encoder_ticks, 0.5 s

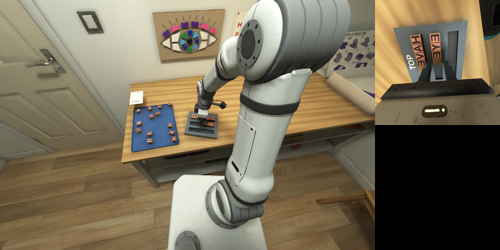R joints -13 15 127 0 38 110, 447 88 49, 0 0 -100, -99 13 0, 32. Torso joints 397. Camera -3 152 620, 59 2 -80, 3 -100 0
1903,2223,3495,2048,2476,3304,32,397

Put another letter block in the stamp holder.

1823,2280,3331,2047,2582,3256,32,397
